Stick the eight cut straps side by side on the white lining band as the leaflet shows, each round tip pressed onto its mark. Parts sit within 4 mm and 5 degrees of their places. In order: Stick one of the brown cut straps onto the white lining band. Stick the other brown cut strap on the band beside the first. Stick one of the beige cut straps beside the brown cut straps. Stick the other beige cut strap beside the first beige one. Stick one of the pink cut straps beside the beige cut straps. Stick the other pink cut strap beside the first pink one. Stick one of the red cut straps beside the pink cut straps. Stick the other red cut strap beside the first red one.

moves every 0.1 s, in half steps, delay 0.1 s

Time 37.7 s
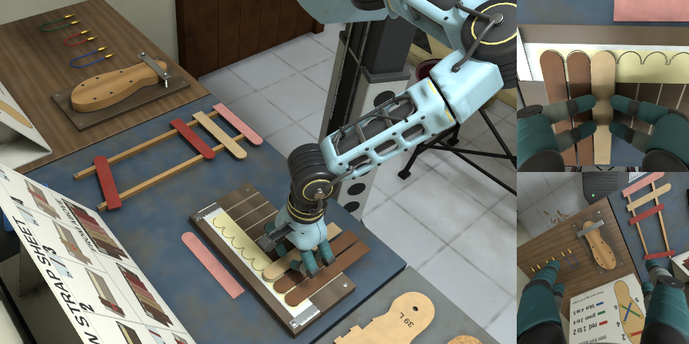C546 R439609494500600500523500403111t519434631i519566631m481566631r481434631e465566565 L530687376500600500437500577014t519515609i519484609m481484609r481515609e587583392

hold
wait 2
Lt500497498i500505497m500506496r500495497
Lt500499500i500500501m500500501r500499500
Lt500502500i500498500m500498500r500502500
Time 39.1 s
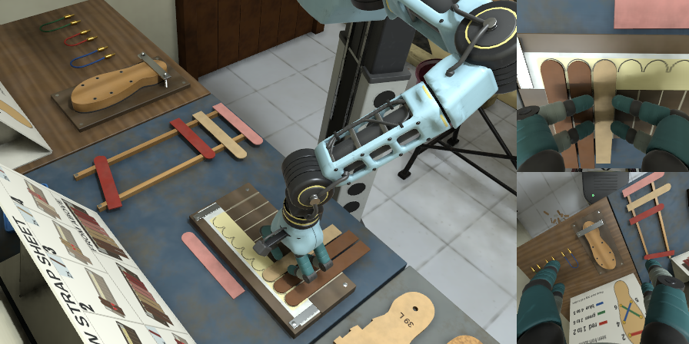C546 R439609493500600500523500403111t519434631i519566631m481566631r481434631e465566565 L528687374502600501437500578019t519518609i519482609m481482609r481518609e585584391

L485502466
L495510487500500498500i500501500
L500518498
L502516500
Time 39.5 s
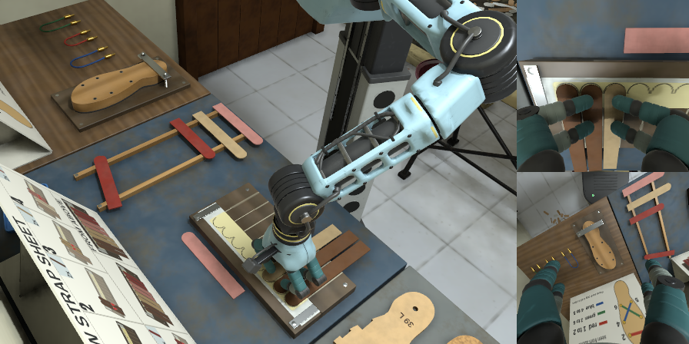C546 R439609493500600500523500403111t519434631i519566631m481566631r481434631e465566565 L525687368504600503437500578019t519518609i519482609m481482609r481518609e581586389

L503514503
Lt500501501i500499501
hold
Lt500502502i500499502m500501500r500501500
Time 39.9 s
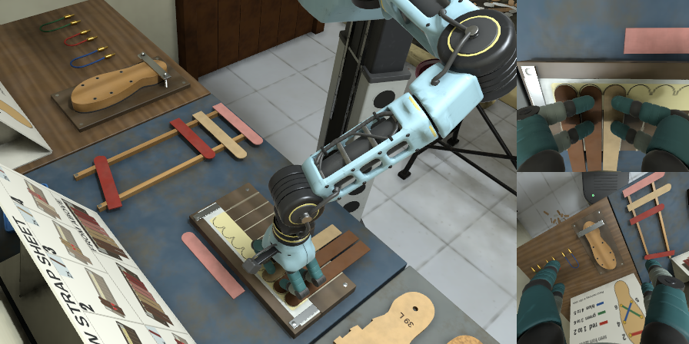C546 R439609494500600500523500403111t519434631i519566631m481566631r481434631e465566565 L525688368503600502437500578017t519517608i519483608m481482609r481517609e580587389

hold
L504508501t500506503i500495503m500497501r500504501
L504496501t500507503i500494503r500505501
L503482503502502498500i500493504m500496501r500505501
L497474514502506498500t500506503
L492468529500512500500i500497501m500499500r500501500
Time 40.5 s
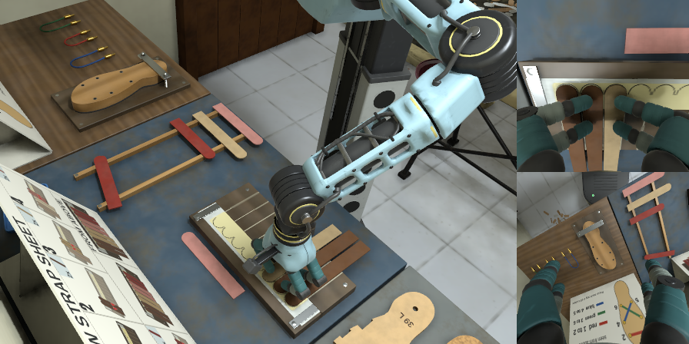C546 R439609493500600500523500403111t519434631i519566631m481566631r481434631e465566565 L526687368504600503437500578026t518522609i519479609m481479609r481521609e581586389

L481468557500524500500t500499499i500501499r500499500
L473472584500536502500t500497499
L461478612502550502500
L452482633502562502500t500498499e483512492
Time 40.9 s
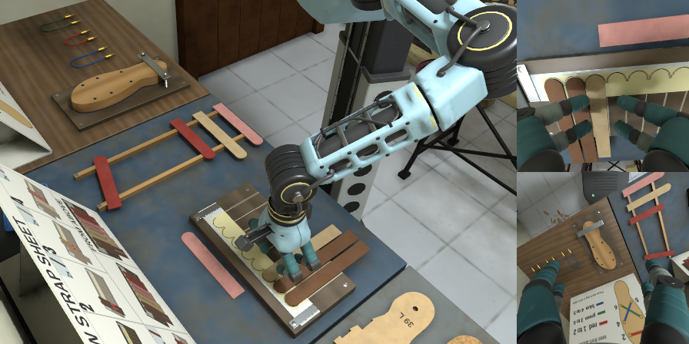C546 R439609494500600500523500403111t519434631i519566631m481566631r481434631e465566565 L523682375504600502447500585029t518523610i519477610m481479609r481522609e582585390

L448486644502568502500i500501499
L446490650501570504500
L446494652501570504500
L446496652501570504500
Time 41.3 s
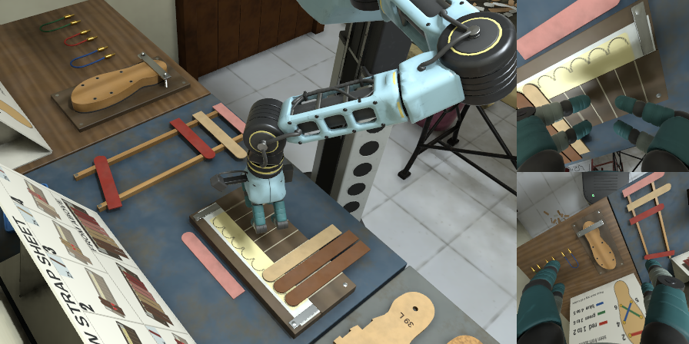C546 R439609494500600500523500403111t519434631i519566631m481566631r481434631e465566565 L513680401503600501487499599026t518521609i519479609m481479609r481521609e575588387

L446498652502570502500
L446500652502568502500
L446502652502568502500e371560500
L446506652502570502500e355558515
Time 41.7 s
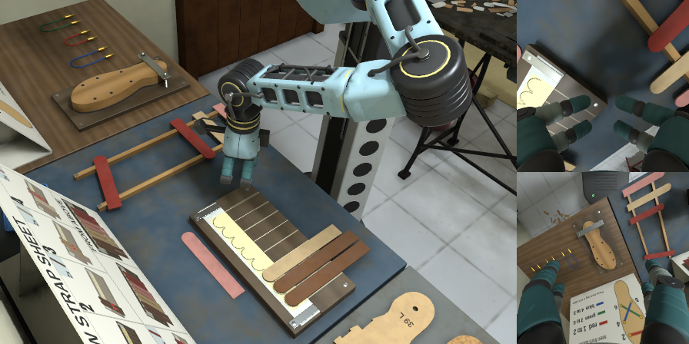C546 R439609494500600500523500403111t519434631i519566631m481566631r481434631e465566565 L504680423502600500523499597026t518521609i519479609m481479609r481521609e562595385

L446508652501570504500e349558532
L449514648501568504500
L454516631500560502500
L464520607500548502500
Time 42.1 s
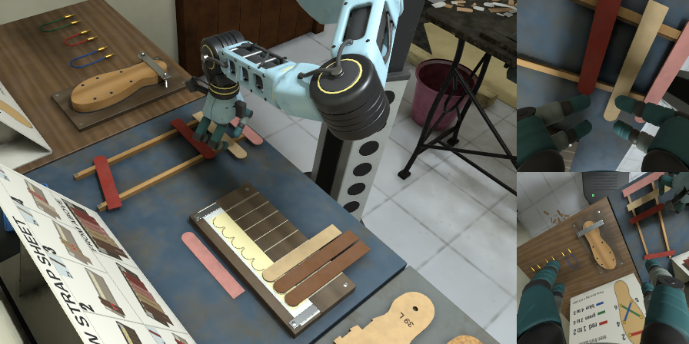C546 R439609494500600500523500403111t519434631i519566631m481566631r481434631e465566565 L493682451501600500563500577026t518521609i519479609m481479609r481521609e532608392

L475522574500534502500
L488520546502520502500
L495514521
hold
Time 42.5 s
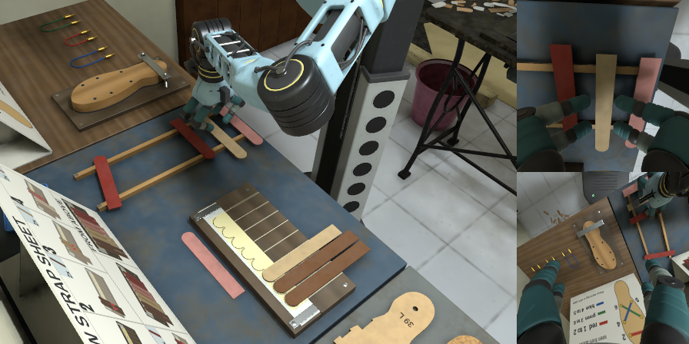C546 R439609494500600500523500403111t519434631i519566631m481566631r481434631e465566565 L489685463500600499577500564026t518521609i519479609m481479609r481521609e523612398

hold
hold
hold
hold
hold
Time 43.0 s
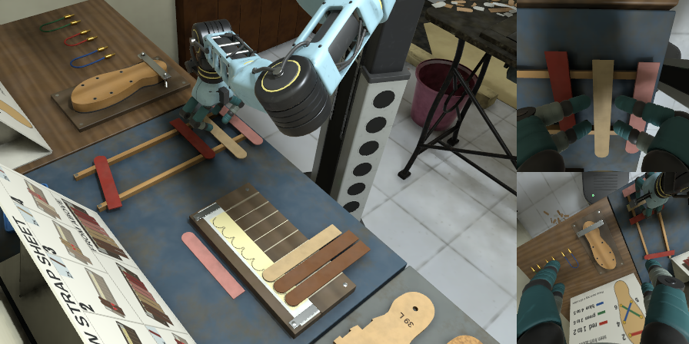C546 R439609494500600500523500403111t519434631i519566631m481566631r481434631e465566565 L489686464500600500577500563026t518521609i519479609m481479609r481521609e523612398

L502500500
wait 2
L502512498
L505522497
L505526497
L504522499
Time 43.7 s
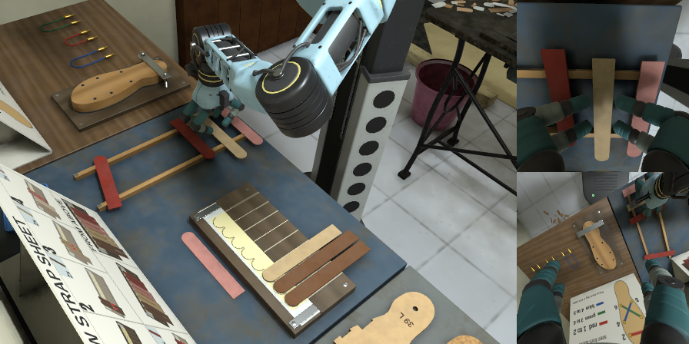C546 R439609494500600500523500403111t519434631i519566631m481566631r481434631e465566565 L489689463500600500577500563026t518521609i519479609m481479609r481521609e523613398

L502514500
hold
hold
hold
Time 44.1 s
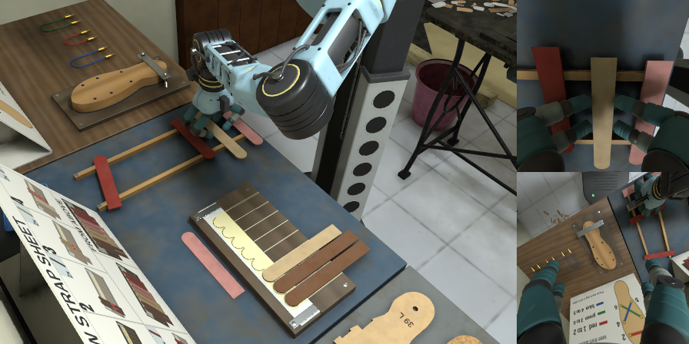C546 R439609494500600500523500403111t519434631i519566631m481566631r481434631e465566565 L489691463500600500577500563026t518521609i519479609m481479609r481521609e523614398

Lt500495500i500505500m500505500r500495500
hold
Lt500495500i500505500m500505500r500495500
Lt500500499i500501500m500501499r500499499
Lt500498498i500504497m500504497r500496497
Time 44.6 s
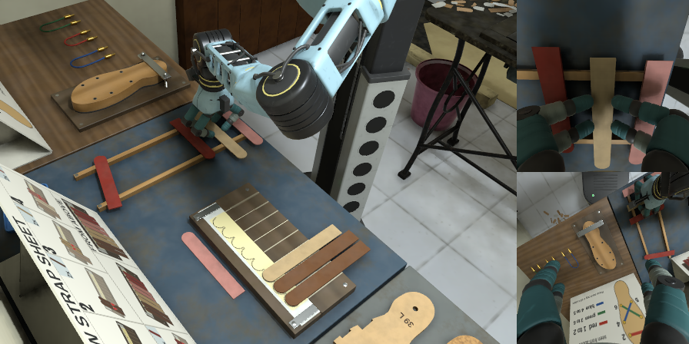C546 R439609494500600500523500403111t519434631i519566631m481566631r481434631e465566565 L489691463500600500577500563018t518517609i519482609m481482610r481518610e523614398

hold
Lt500497499m500505497r500496497
L502494498r500497499
L505484495500504500500i500503499r500497499
L511472480500512500500t500498499i500504498m500504498r500496498
L517464461500522500500t500497498r500495497
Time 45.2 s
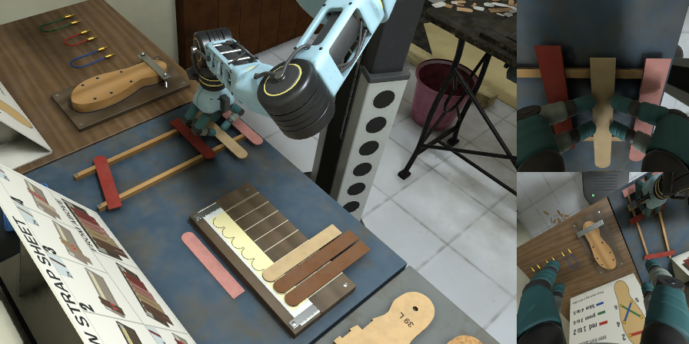C546 R439609494500600500523500403111t519434631i519566631m481566631r481434631e465566565 L489689462500600500578500562015t518516608i519484608m481484608r481516608e524614398

L526462436500534500500i500505498m500505498r500494497e554454459
L533464417500546500500t500496498i500506497m500506497e574446453
L539470406498554500500r500493496
L544476401498556500500i500507496m500507496
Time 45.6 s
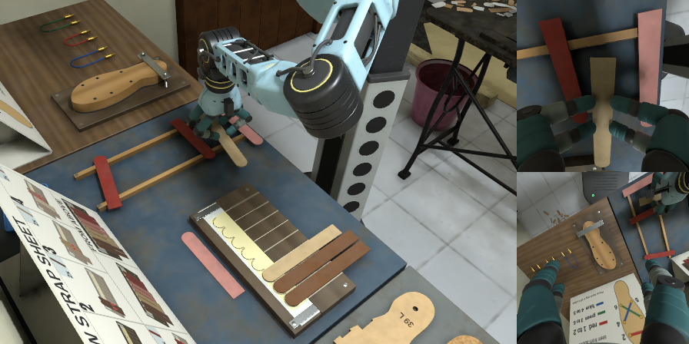C546 R439609494500600500523500403111t519434631i519566631m481566631r481434631e465566565 L494683451499600500589500545015t518515608i519484608m481484608r481515608e532607391

L549482400498558498500t500495497i500508495m500508495r500492495
L553486399498560498500
L556490398498560498500
L557492398498562500500
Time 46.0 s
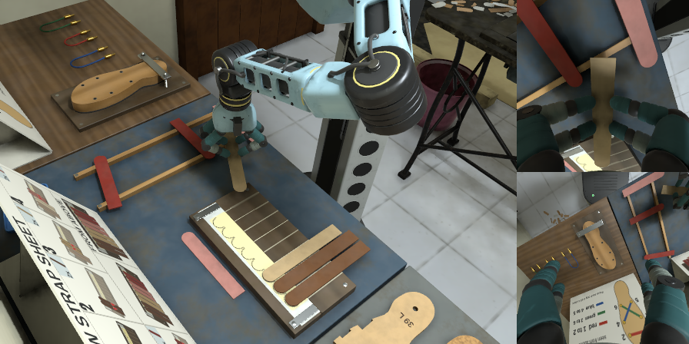C546 R439609494500600500523500403111t519434631i519566631m481566631r481434631e465566565 L502680434500600500599500512014t518515608i519484608m481484608r481515608e551599385

L564494397498564500500
L570498395498568500500
L580500389498572500500
L587504384498576500500e608456538
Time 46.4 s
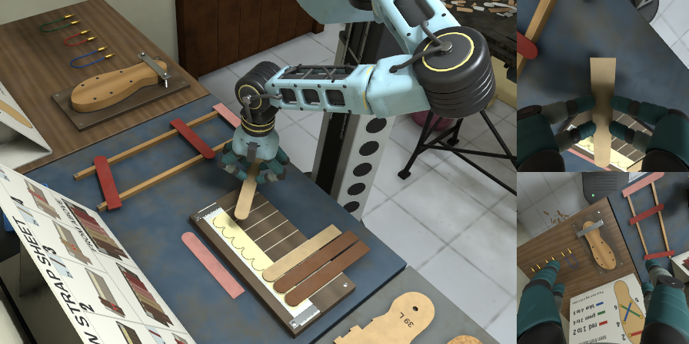C546 R439609494500600500523500403111t519434631i519566631m481566631r481434631e465566565 L513680416500600501597501474014t518515608i519484608m481484608r481515608e572591386

L594510382498578500500e597456542
L595518388498576500500e577462540
L582522408498564500500e547470529
L564524432498548500500e525482518
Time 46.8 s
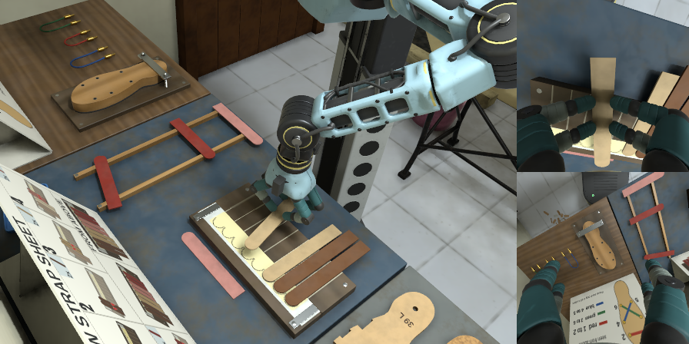C546 R439609494500600500523500403111t519434631i519566631m481566631r481434631e465565565 L530683395499600501574501432014t518515608i519484608m481484608r481515608e591582395

L540522460498530500500e510494508
L521518480498516500500
L510510494
hold
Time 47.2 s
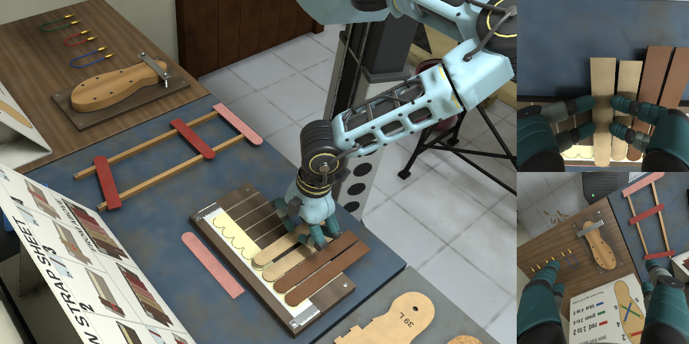C546 R439609494500600500523500403111t519434631i519566631m481566631r481434631e465566565 L534686389499600501564501423014t519515608i519484608m481484608r481515608e593581396

hold
L502500502498500498500
hold
hold
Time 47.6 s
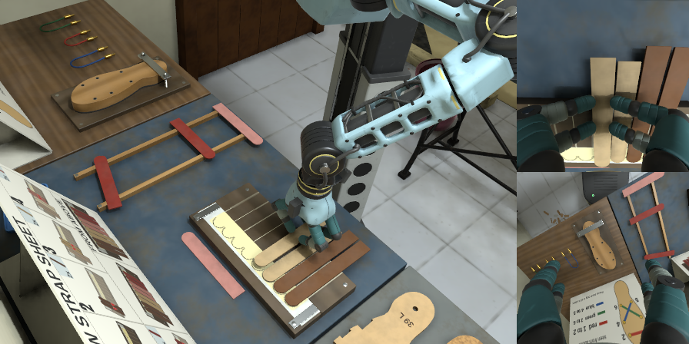C546 R439609494500600500523500403111t519434631i519566631m481566631r481434631e465566565 L535686389500600500564500423015t519515608i519484608m481484608r481515608e593581396

hold
L498500500500502502500
L496504499
L496508499
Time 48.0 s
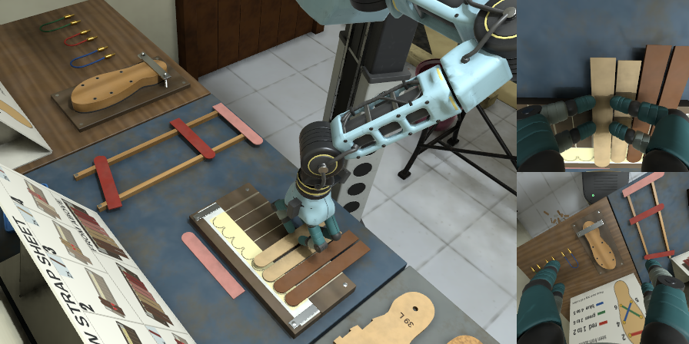C546 R439609494500600500523500403111t519434631i519566631m481566631r481434631e465566565 L534686389500600500563500423015t519515608i519484608m481484608r481515608e592581395

L500510500500502500500
L502508500
hold
hold
